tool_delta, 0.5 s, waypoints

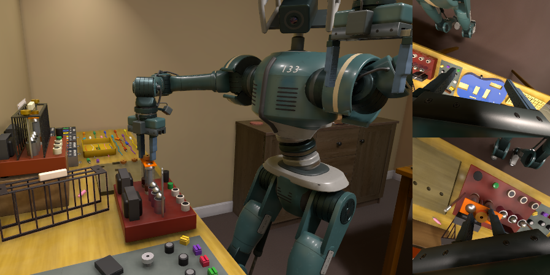R -177 284 864, 0 100 0, 88 0 -47, 33. L 273 28 519, 0 100 0, 56 0 -83, 110. Base. Camera 437, 1 25 97, 100 -2 0

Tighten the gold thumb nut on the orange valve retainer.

R500500500500500506467 B500500500
